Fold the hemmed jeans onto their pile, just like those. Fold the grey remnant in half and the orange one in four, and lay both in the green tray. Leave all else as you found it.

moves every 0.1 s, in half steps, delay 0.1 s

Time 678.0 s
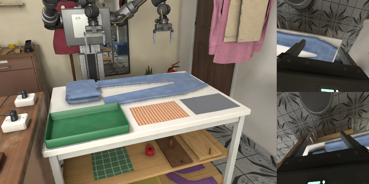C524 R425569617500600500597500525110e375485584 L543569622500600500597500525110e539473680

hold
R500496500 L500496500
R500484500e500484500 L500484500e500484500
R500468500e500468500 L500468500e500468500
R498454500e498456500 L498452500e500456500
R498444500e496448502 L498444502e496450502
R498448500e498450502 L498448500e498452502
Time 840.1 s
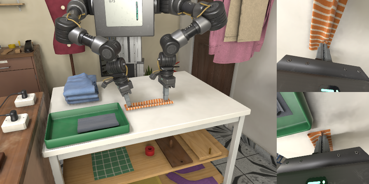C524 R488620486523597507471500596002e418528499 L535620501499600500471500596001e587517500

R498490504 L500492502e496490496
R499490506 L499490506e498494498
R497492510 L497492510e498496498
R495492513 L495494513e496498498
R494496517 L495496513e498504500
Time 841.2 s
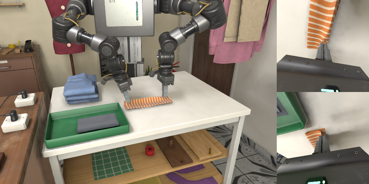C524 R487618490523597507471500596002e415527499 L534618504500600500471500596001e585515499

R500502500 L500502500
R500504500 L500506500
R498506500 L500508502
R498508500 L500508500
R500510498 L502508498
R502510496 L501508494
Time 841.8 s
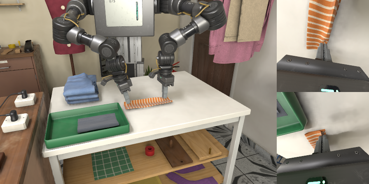C524 R486619490523597507471500596002e416528499 L534619504500600500471500596001e585516499

R503508494 L503510494
R503508494 L503512494
R502508496 L502510496
R500506498 L500506498
R500502498
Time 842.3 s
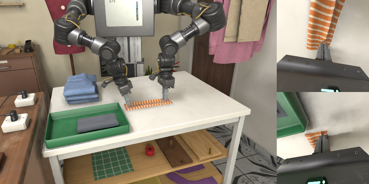C524 R487621489523597507471500596002e417530500 L535622503500600500471500596001e585518500

hold
hold
hold
R500500498500500500510 L502500498502500500510
R500502498 L502502498
R502502496 L502502496500500500500
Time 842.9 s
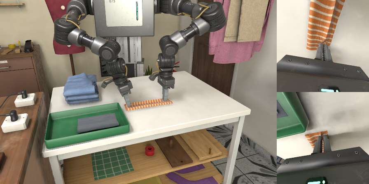C524 R487621488523597507471500596012e417530500 L535622503500600500471500596010e585518500

R502502496500500500506 L502502496500500500506
R503502494 L501502494
R503502494500500500505 L503502494500500500505
R503502492 L503502492
R501502494500500500505 L503502492500500500506
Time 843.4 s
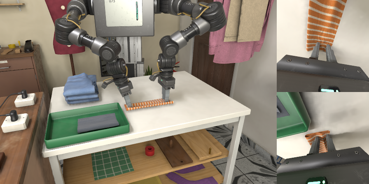C524 R487621487523597507471500596023e418529500 L535622501500600500471500596022e586518500

R501502494
R501502494500500500505 L501502494500500500505
R501502492 L503502492
R501502494
R502502496 L502502496
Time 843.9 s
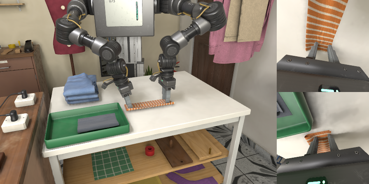C524 R488621486523597507471500596033e419529500 L536622500500600500471500596032e586517500

hold
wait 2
R502498500 L500498500
R500496500500498500500e500490498 L500496500
R500492500498496500500 L500494500
R500490500 L500490500
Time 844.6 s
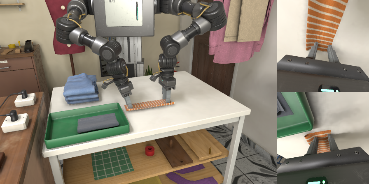C524 R488621485523597507470500596033e419529499 L536622499500600500471500596033e586517500

R500488502498498498500 L500488502
R500488500498496498500 L500488502
R500488500 L502486500
R500488500498494500500 L502484500
R502490500494490501500 L504482500
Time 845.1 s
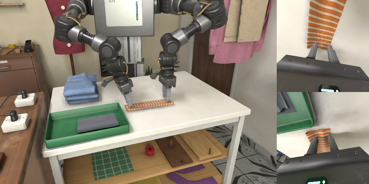C524 R488618485523597506468502595033e418526499 L536618499500600500471500596033e587515500

R502490502490482501500 L506482501500498500508
R504490502486476500500 L510478503
R506490501486472500500 L515474504500496500512
R510490501484472500500 L521472506
R514490502484470502500 L527470507500496500505
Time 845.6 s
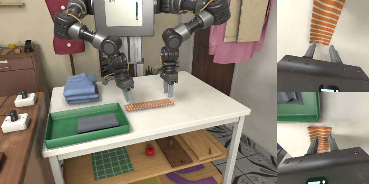C524 R489615485523597500451511586033e419523498 L539613500500600500469500595045e590511501

R517490504482470502500 L533470506
R516490502482468502500 L535470508500496500505
R516492502482468500500 L537470508
R518494502482468500500e516482498 L537470508500496498505
R521496504482468500500 L535474508500496498500
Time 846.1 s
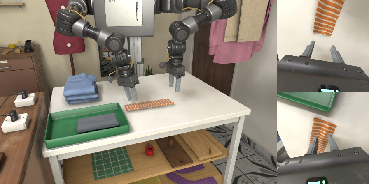C524 R493613486523597491429523567033e422520498 L547605502499600500467500594059e599505506

R521496504482466502500 L535476510500496500500e529476523
R523498503485466506500 L535480510500494500500
R525500503487466510500 L531482509500494500508
R526502501487466514500 L531484507502494500500
R527504503487466514504 L531484509502494500500
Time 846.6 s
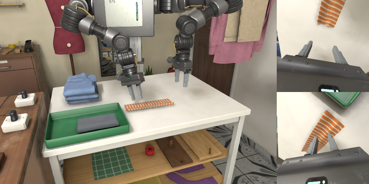C524 R499613487522596485412526540033e429516498 L556600504500600500462500593067e607500512

R528506503487466514500 L531484509500492500500
R528506503487466514500 L529486509500492500508
R527506503487468514500e548510515 L529488507500492500500
R527504503489468513500e536520514 L529488507500494500500
R525506503489468511500e528524513 L527488507500494500500
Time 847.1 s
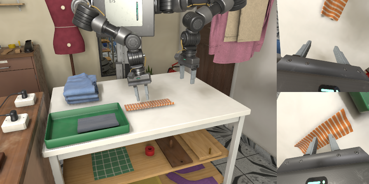C524 R506614487515597480402517510037e442515500 L564596505500600500456500590075e614498519

R520508502489470511500e528522513 L525490509500494500506
R516508502491474511500e521520512 L525490507500494500500
R512506501491478511500e521520512 L525492507500494498500
R510506501495482509500e519514510 L523492505
R510508501497486506500 L521494506500496500505
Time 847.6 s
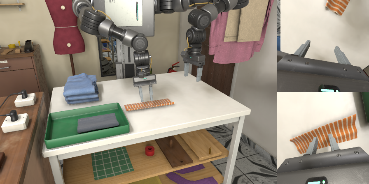C524 R511616488510596475401507485037e449520503 L570594507500600500452500588081e620497526

R506508499499490506500 L521496506500494500500
R506508499498492504500e511510507 L519496506
R506508499498492504500e507518507 L517498504500496500500
R502508500498494504500e507520507 L515498504500496500503
R502506500498494504500 L512498503
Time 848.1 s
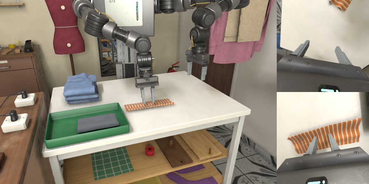C524 R512618487508596475403502476037e452523505 L575593508500600500448500586090e624496531

R502506500 L510498503500498500500
R500504502500496502500 L506500503
R500502502
R500500500500500500500
hold
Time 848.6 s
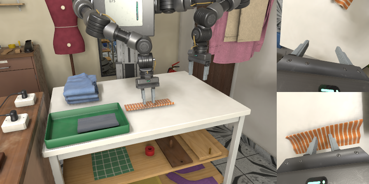C524 R513619487507597475404500473037e454524506 L577593509500600500447500585089e625497533

hold
hold
R500502500
R500506500e496514502
R500508502e494518503
R500510500e498520504
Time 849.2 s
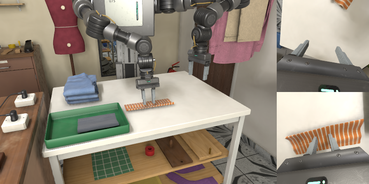C524 R513620487507597475404500474037e454526507 L577593509500600500447500585089e625497533

R500508500e502514504
R500508500
hold
hold
hold
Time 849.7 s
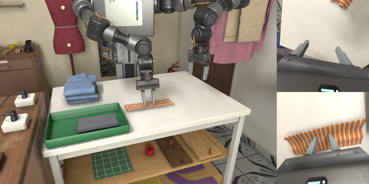C524 R513621487507597475404500474037e453528507 L577593509500600500447500585089e625497533

R500504500500500500496
hold
hold
R500504500500500500497
hold
hold
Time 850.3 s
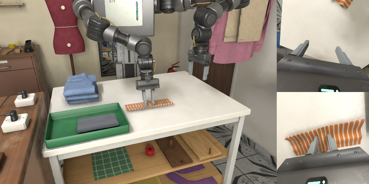C524 R513621487507596475403500474030e453528507 L577593509500600500447500585089e625497533

R500504500500500500497
hold
R500504500500500500496
hold
R500504500500500500497
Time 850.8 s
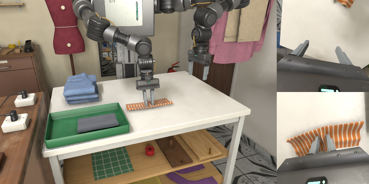C524 R513621487507596474403500474024e453528507 L577593509500600500447500585089e625497533

hold
R498504500500498500497
hold
hold
hold
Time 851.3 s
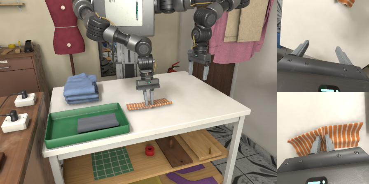C524 R513621487507596474404500473018e453528507 L577593509500600500447500585089e625497533

R500504500502500500496
hold
R500504500500500500497
hold
R500504500500500500497
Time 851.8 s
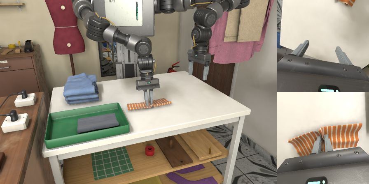C524 R513621487507597475404500473012e453528507 L577593509500600500447500585089e625497533

hold
hold
hold
R500504500500500500497
hold
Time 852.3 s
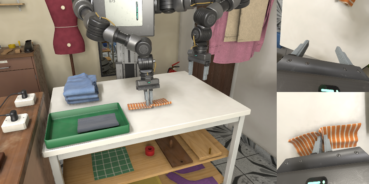C524 R513621487507597475404500473004e453528507 L577593509500600500447500585089e625497533

R498504500500500500504
hold
R498504500500500500495
hold
hold
hold
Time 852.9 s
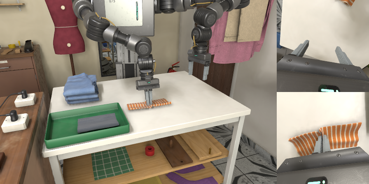C524 R513621487507596475404500473003e453528507 L577593509500600500447500585089e625497533

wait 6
R498498500
R498490500
R500480500
R498472500
R496468500
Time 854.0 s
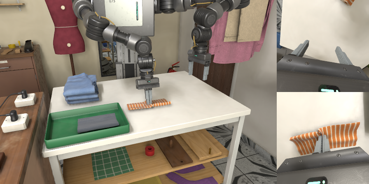C524 R513619487507596475404500473002e453527507 L577593509500600500447500585089e625497533

R496464500
R496462500
R496462502
R494464503
R492466503
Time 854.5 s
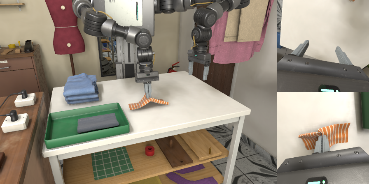C524 R512610488507596475404500473002e451521504 L577593509500600500447500585089e625497533

R492472501
R494478501
R496488500
hold
hold
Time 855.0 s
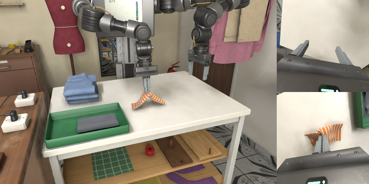C524 R511604488507596475404500473002e449517503 L577593509500600500447500585089e625497533

hold
R500494502500502500500
R500488500
R500482500502502498500
R498482500502504496500
R496480500
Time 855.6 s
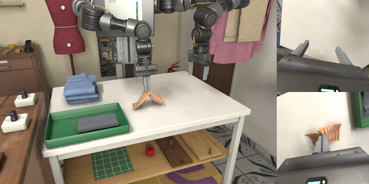C524 R511602488507597475403501474002e449516503 L577593509500600500447500585089e625497533

R496478498500504496500e495474494
R494476499502506496500e491468493
R494476497502506496500e489470493
R492476497502504496500e487472493
R490474497502506496500e485472494
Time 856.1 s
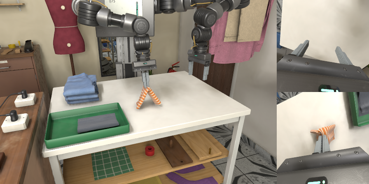C524 R510596488510596475402504479002e446510501 L577593509500600500447500585089e625497533

R488474497502506496500e485470494
R488474497502506496500e481470492
R483476496502508496500e479478492 L500500500
R483474494502512496500
R477476489499516494500
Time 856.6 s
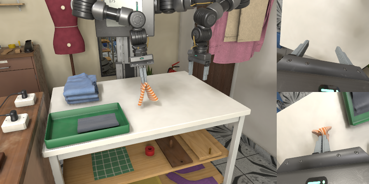C524 R507590487512596476402508484002e442503499 L577593509500600500447500585089e625497533

R468474484499520494500e465474492
R457474477499524494500e461462492
R452474471501524494500e457464493
R446476466501524494500
R441476460499526492500
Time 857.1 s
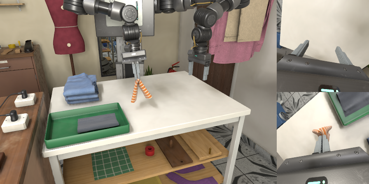C524 R498584482512596473401513502002e433497498 L577593509500600500447500585089e625497533

R437484459499526492500
R439490459499526494500
R439494459499528494500
R439498457498532496500
R438500455498534496500
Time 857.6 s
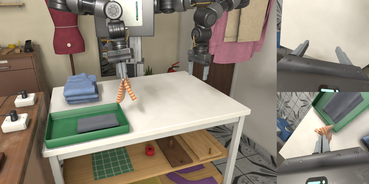C524 R482580472511595470405519524002e417495496 L577593509500600500447500585089e625497533

R436500451498534496500
R434500447498534496500
R431500445498534496500
R432500447498534496500
R436500449496534496500
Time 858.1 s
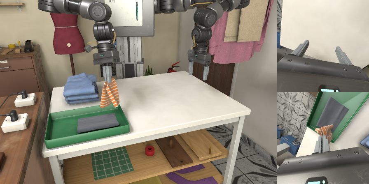C524 R466580459505594466417523551002e407496497 L577593509500600500447500585089e625497533

R438500449496534496500
R440500450498532496500
R442498454498530496500e484496502
R447498458498528498500
R449500461498526498500
